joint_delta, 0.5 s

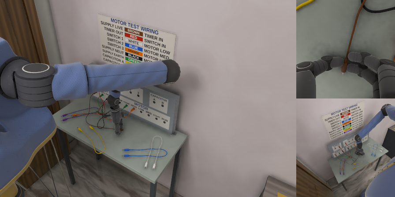R joints 81 39 -122 111 -59 -24 132, 593 -238 3, 4 -8 -100, 89 46 0, 8, tips 0 -16 159, 15 14 159, -15 13 160. Torso joints 904. Camera -417 -861 1178, 73 30 -61, 40 -91 3

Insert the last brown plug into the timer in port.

R500499499500499500500499t500498500i500493501m500501500
